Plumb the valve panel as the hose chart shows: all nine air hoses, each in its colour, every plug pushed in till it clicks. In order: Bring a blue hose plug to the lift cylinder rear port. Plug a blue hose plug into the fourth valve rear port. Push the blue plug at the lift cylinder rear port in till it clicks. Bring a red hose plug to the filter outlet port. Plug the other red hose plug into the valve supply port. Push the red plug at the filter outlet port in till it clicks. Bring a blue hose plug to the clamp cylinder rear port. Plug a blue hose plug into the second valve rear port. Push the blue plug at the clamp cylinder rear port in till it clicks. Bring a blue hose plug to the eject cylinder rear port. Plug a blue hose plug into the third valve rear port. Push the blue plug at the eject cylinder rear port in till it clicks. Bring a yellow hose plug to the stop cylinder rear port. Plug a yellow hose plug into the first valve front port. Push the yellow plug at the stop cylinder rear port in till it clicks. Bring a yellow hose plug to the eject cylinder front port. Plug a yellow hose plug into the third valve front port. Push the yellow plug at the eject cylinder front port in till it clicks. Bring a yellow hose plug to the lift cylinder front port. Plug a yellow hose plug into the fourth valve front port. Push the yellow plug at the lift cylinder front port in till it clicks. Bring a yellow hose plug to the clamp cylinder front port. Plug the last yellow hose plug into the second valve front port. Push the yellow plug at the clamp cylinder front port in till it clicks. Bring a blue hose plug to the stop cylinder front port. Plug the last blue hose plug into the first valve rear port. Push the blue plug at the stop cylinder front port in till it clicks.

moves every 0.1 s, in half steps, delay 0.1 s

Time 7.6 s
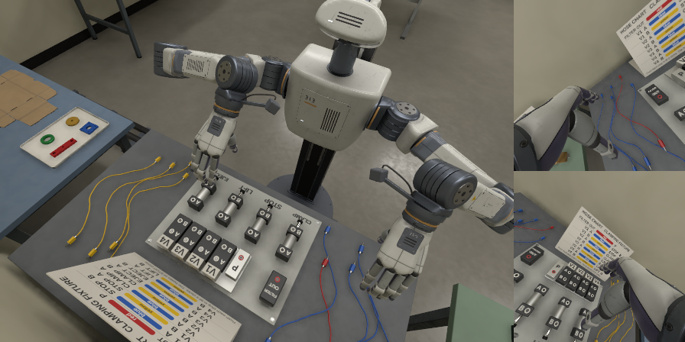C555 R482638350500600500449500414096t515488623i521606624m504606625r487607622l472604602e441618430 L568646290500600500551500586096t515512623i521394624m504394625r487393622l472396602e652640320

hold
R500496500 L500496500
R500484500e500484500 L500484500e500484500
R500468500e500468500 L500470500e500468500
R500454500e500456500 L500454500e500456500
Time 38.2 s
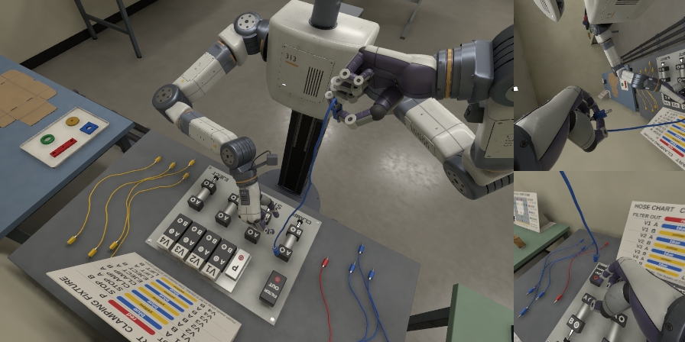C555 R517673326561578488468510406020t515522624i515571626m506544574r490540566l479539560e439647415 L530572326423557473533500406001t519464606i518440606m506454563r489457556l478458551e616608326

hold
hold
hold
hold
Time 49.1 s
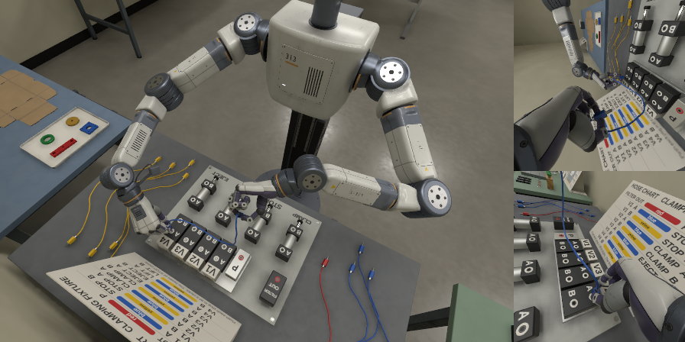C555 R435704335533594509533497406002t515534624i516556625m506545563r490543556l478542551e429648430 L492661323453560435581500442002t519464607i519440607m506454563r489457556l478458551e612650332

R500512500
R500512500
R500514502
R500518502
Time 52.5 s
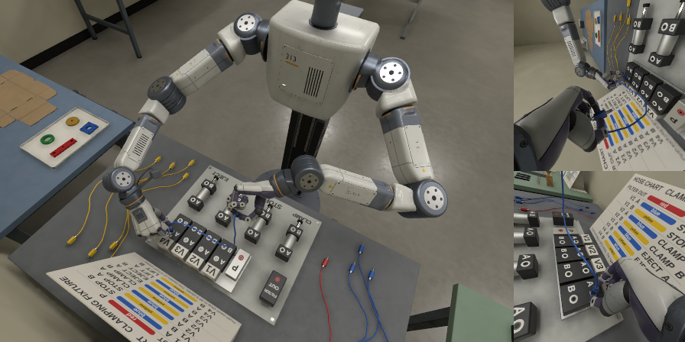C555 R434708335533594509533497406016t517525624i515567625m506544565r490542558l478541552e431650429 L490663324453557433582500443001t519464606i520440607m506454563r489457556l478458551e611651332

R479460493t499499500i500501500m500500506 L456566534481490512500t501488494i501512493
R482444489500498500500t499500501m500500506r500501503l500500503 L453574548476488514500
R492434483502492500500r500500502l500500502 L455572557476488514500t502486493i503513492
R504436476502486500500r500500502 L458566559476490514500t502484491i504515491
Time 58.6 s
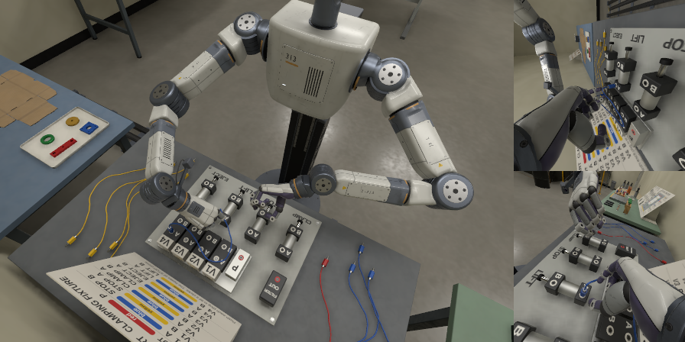C555 R473700345518594529585500447021t515522625i515572625m507544574r490541566l478540559e435649421 L509687337452565441577499437017t517475607i517431608m506456574r490460566l478460559e630650338

R513528520 L546500464530496472500
R512520519 L546500464530496472500
R511514515i500499501 L546502464530496472500
R506508510 L546502464530498472500
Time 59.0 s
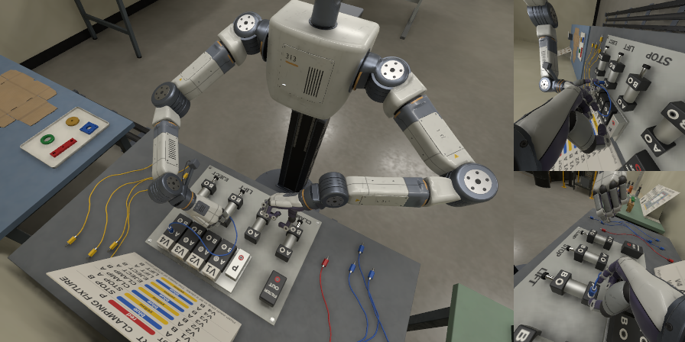C555 R475706349518594529585500447021t515522625i515572625m507544574r490541566l478540559e435652425 L519688330468583454579497438017t517475607i517431608m506456574r490460566l478460559e633637334

L546502464530498472500
R500502502 L546502464530496472500
L546506464530496472500e490482491
L546510466530498472500
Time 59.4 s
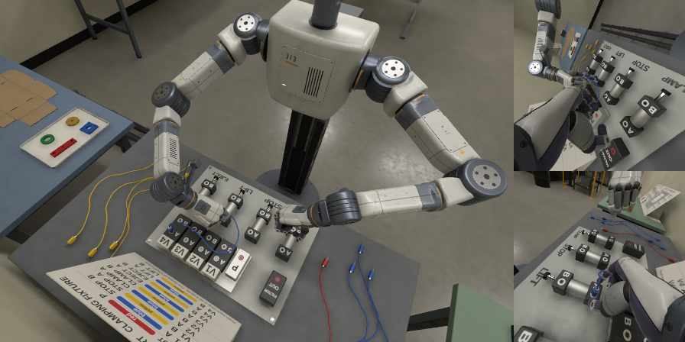C555 R476706350518594529584500446020t515522625i515571626m507544574r490541566l478540559e434653426 L530689323485595472579494439017t517475607i517431608m506456574r490460566l478460559e634632333

L544516464530498472500
Ri500500499 L544524466529500474500
L542536465529500474500
L544544464531500475500
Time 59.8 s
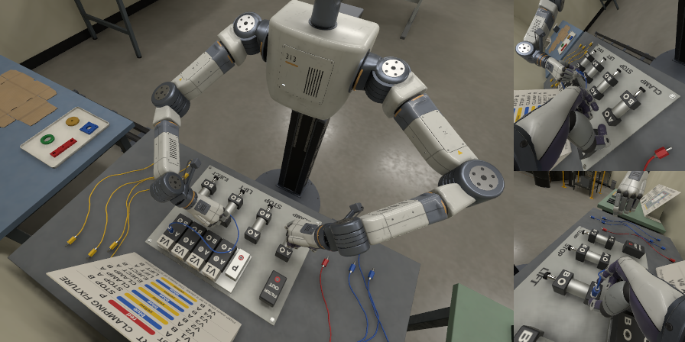C555 R476706350518594529584500446020t515522625i515571625m507544574r490541566l478540559e434653426 L540693317503600493578493438017t517475607i517431608m506456574r490460566l478460559e630631331

L542550463531502475500
L542552463531502477500
L542554465531502477500
L542552465529502476500
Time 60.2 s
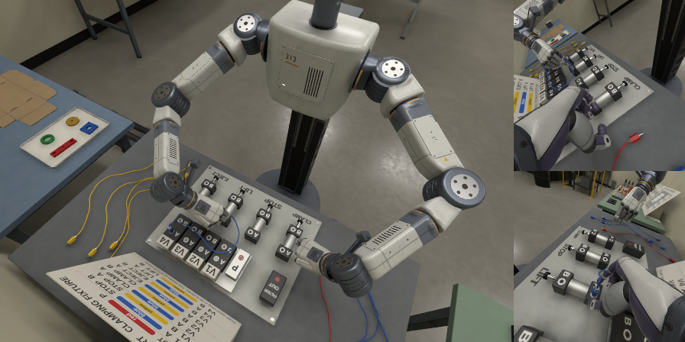C555 R476706350518594529584500446020t515522625i515571625m507544574r490541566l478540559e434653426 L549703311520597515577494436017t517475607i517431608m506456574r490460566l478460559e622636329

L539548469526502478500
L532540473521500481500
L523528481516500486500
L516518487511500490500
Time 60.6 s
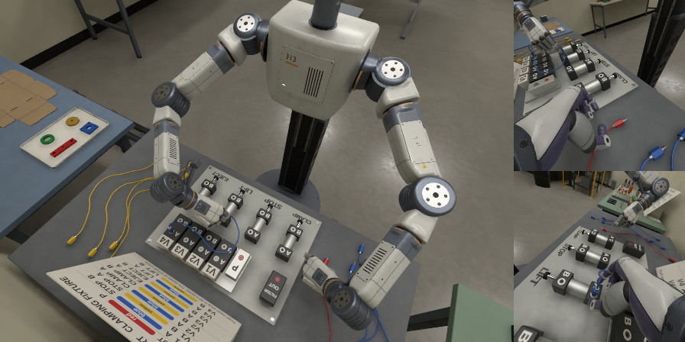C555 R476706349518594529584500446020t515522625i515571625m507544574r490541566l478540559e434653426 L556711306532590531575496434017t517475607i517431608m506456574r490460566l478460559e608642328

Ri499500501 L508510494
hold
hold
L500500500
hold
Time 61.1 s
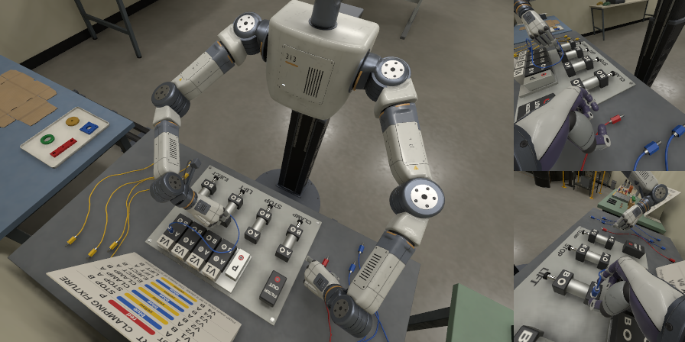C555 R476706350518594529584500446021t515522625i514572626m507544574r490541566l478540559e434653426 L558713304536587535575496434017t517475607i517431608m506456574r490460566l478460559e603643328

Rt500506500i501492500 L501502502
R500502500 L505506505500498500500
Rt500506499i501491499 L511514513501496502500
Rt500505499i501492499 L515522520503492503500e530504505
Rt500504500i501493500 L520530526503490503500
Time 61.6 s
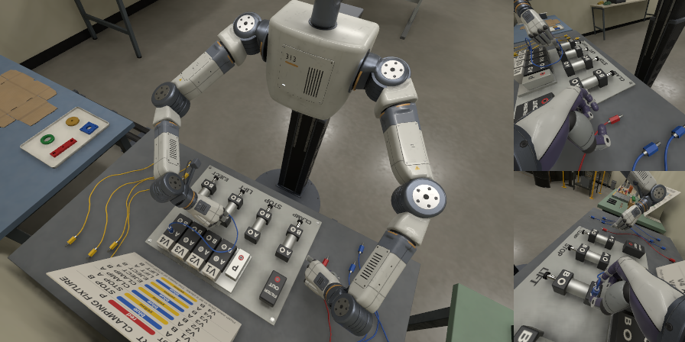C555 R476706349518594529584500446011t515528625i515564626m507544574r490541566l478540559e434653426 L559715305535587536576496435017t517475607i517431608m506456574r490460566l478460559e605644328

Ri500495500 L522534526501490502500
Rt499503500i500494500 L519534523501492502500
Rt499505500i500498500 L512532518501494502500
Rt500506498i501492497 L506530510501496502500
